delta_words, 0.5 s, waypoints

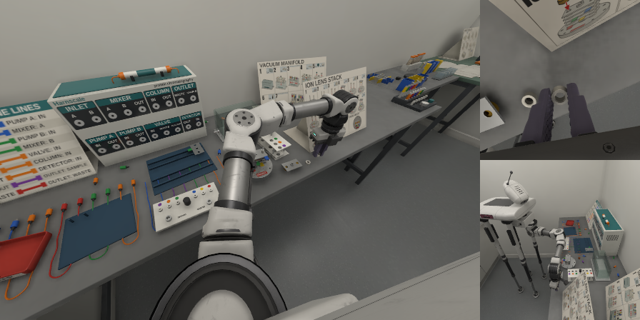R 332 465 495, 0 100 0, 97 0 23, 17. Base. Camera 505, 0 71 70, 100 0 0

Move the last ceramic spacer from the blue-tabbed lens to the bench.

R left 1 down 29 cw 1 open 11 B500500500
